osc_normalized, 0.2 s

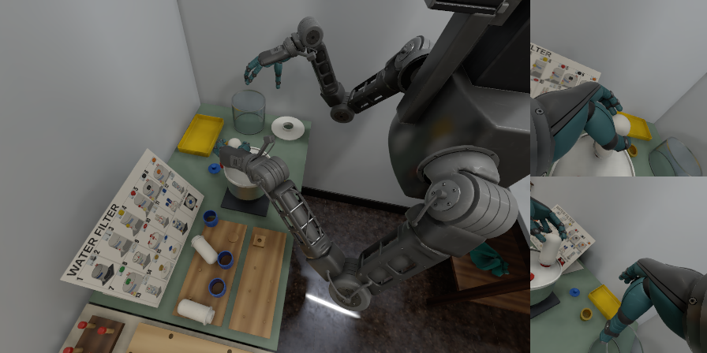R 509 -244 1114, 24 9 -97, 91 33 25, 96, tips 15 -12 123, 21 106 124, 4 106 125, -13 107 122. L 550 23 1063, 19 -85 -49, -98 -22 0, 52, tips 15 -13 124, 24 -80 125, 7 -80 125, -10 -40 66. Base. Camera 374 519 1638, 8 -56 -82, -98 -19 3

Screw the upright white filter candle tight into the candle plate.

[0.000, 0.000, 0.000, 0.000, 0.000, 0.000, -1.00, 0.000, 0.000, 0.000, 0.000, 0.000, 0.000, 0.000, 0.000, 0.000, 0.000, 0.000, 0.000, 0.001, -0.004, 0.044, 0.176, 0.034, -0.083, -0.20, 0.000, 0.018, 0.000, 0.000, -0.018, 0.000, 0.000, -0.018, 0.000, 0.000, 0.000, 0.000, 0.000, 0.000, 0.000]
